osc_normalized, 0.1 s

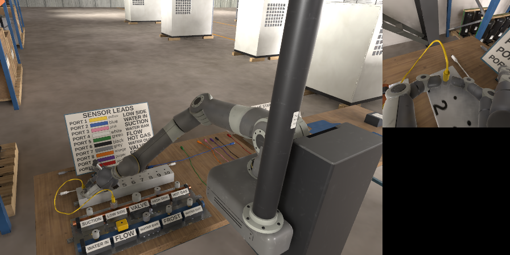R 716 433 69, 45 71 -53, 84 -54 0, 18, tips 0 -22 157, 30 118 162, 0 20 160, -30 124 158. Base. Camera -363 541 898, 76 -47 -45, -51 -86 3

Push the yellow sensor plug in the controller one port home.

[0.005, 0.004, 0.002, 0.000, 0.000, 0.000, 0.76, 0.000, 0.000, 0.000, 0.000, 0.000, 0.000, 0.000, 0.000, 0.000, 0.000, 0.000, 0.000, 0.000, 0.000, 0.000]
